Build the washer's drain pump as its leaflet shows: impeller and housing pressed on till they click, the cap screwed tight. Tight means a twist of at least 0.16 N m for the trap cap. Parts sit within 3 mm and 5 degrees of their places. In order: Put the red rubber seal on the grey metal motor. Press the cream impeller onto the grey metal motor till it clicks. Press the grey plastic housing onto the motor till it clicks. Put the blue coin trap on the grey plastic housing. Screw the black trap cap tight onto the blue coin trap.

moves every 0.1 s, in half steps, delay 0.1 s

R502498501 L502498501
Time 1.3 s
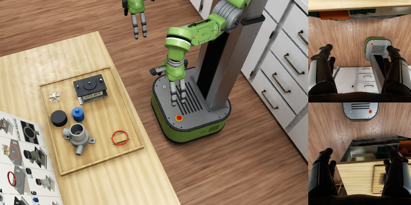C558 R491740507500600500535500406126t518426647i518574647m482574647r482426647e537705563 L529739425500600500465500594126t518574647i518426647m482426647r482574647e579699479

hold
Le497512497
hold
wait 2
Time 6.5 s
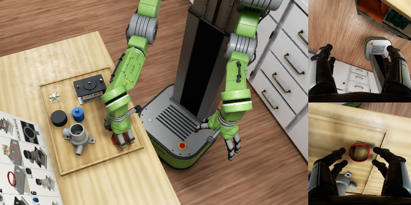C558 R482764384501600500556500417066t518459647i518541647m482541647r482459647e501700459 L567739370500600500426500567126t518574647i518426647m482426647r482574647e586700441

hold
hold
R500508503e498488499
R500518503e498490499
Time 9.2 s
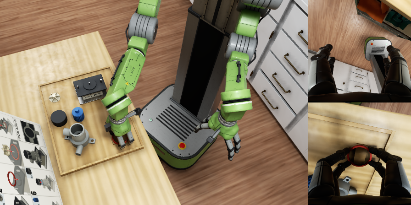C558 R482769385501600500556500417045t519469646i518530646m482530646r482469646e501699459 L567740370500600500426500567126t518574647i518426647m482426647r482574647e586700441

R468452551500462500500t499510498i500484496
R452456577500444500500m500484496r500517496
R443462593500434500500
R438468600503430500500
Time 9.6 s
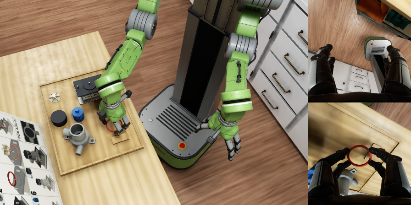C558 R475760396500600499578499438045t519469646i518530646m482530646r482469646e500702468 L567740370500600500426500567126t518574647i518426647m482426647r482574647e586700441

R438472600503428500500
R437474598502428501500
R440474598502430501500
R440472598503430500500
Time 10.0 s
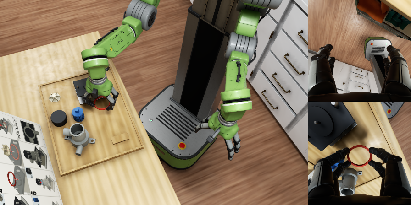C558 R462754416500600498599500484045t519469646i518530646m482530646r482469646e498704482 L567739370500600500426500567126t518574647i518426647m482426647r482574647e586700441

R443476591503436500500
R451480578502444501500
R464490559502458501500
R477498541502472501500
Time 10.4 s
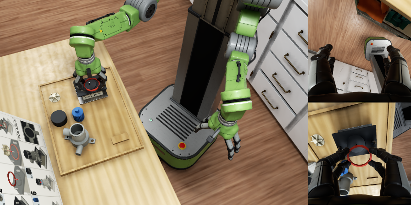C558 R451749433500600498596500527045t519469646i518530646m482530646r482469646e498702492 L567739370500600500426500567126t518574647i518426647m482426647r482574647e586700441

R488504521502486501500
R496504507
hold
R502500501502500501500
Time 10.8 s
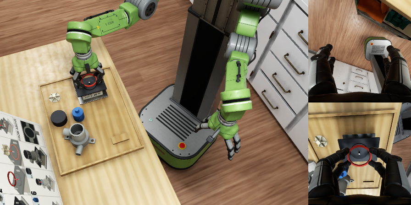C558 R449750437500600499594500535045t519469646i518530646m482530646r482469646e498701495 L567739370500600500426500567126t518574647i518426647m482426647r482574647e586700441

hold
hold
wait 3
R503500500
hold
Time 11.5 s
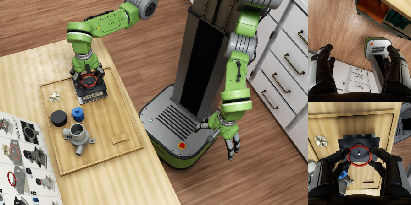C558 R449750437500600500594500535045t519469646i518530646m482530646r482469646e498701495 L567739370500600500426500567126t518574647i518426647m482426647r482574647e586700441

hold
hold
R500508500
R500518500
R500524500
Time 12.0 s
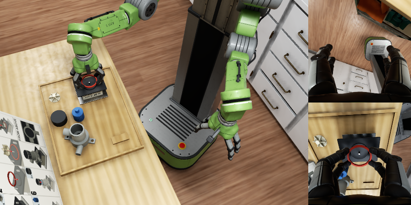C558 R449751437500600500594500535045t519469646i518530646m482530646r482469646e498702494 L567739370500600500426500567126t518574647i518426647m482426647r482574647e586700441

R500524500
R500518503
R500510503t500508498i501488497m501488497r501513497
Rt500503499i500496499m500496499r500504499
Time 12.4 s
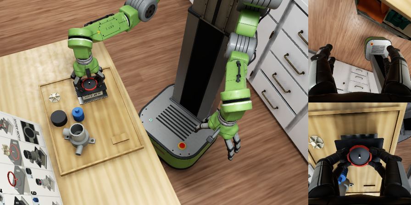C558 R448756437500600500594500535045t519469646i518530646m482530646r482469646e498704494 L567739370500600500426500567126t518574647i518426647m482426647r482574647e586700441

Rt500499500i500501500m500501500r500499500
Rt500499500i500501500m500501500r500499500
Rt500498500i500502500m500502500r500499500
Rt500498500i500502500m500502500r500498500
Rt500497500i500504500m500504500r500497500
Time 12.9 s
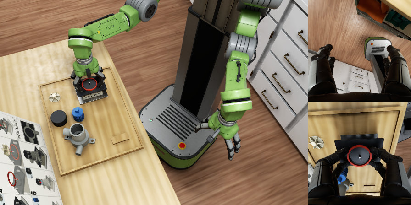C558 R448756436500600500594500535049t519467646i518532646m482532646r482467646e498704495 L567739370500600500426500567126t518574647i518426647m482426647r482574647e586700441

Rr500497500
Rt500499500r500497500
Ri500503501m500503501
Rr500497501
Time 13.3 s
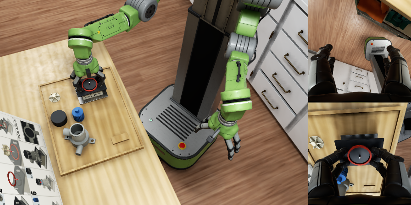C558 R448756436500600500594500535054t519464646i518534646m482534646r482465646e498704495 L567739370500600500426500567126t518574647i518426647m482426647r482574647e586700441

hold
Rr500500501
R503504503r500501500
Rm500502500
R503502503
R499486502501496498500
R490466500500492500500
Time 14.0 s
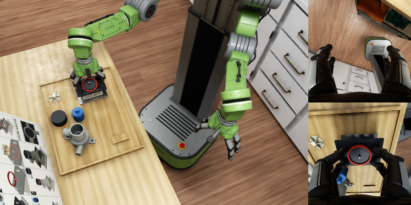C558 R449756437500600500593500536055t519464646i518535646m482536646r482464646e498704494 L567739370500600500426500567126t518574647i518426647m482426647r482574647e586700441

R461456488500482500500
R431464479500472500500t500502500i500497500m500498500r500503500
R411480473500468500500t500508500i500492500m500492500r500508500
R402500471499468502500t500511500i500488500m500488500r500511500
